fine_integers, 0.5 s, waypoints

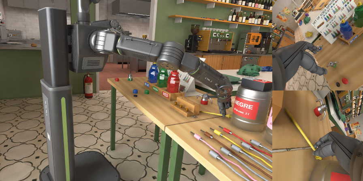R 549 -583 768, 16 -25 -96, 85 53 0, 2, tips 11 30 105, 19 47 106, 4 43 103, -8 34 53, -17 33 48. L 543 300 1052, 0 0 -100, -93 36 0, 63, tips 13 -2 105, 20 -77 105, 5 -77 105, -8 -34 55, -18 -33 50. Base. Camera -359 -973 1123, 61 75 -28, 78 -62 5
54934,-58265,76797,13922,25134,-2077,226,1136,3020,10550,1907,4722,10598,358,4291,10325,-788,3380,5340,-1715,3276,4796,54317,30040,105195,17755,-25888,-67,6292,1316,-168,10467,2014,-7717,10536,540,-7724,10546,-802,-3401,5500,-1762,-3283,4983,0,0,0

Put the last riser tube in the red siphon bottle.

54902,-56888,87801,13320,24736,-2223,0,1156,3961,10283,1921,4583,10576,400,3824,10081,-794,3389,5334,-1737,3277,4829,54326,30009,105202,17752,-25884,-53,6291,1310,-192,10469,2011,-7735,10534,537,-7742,10547,-804,-3399,5505,-1742,-3294,4986,11,2,0
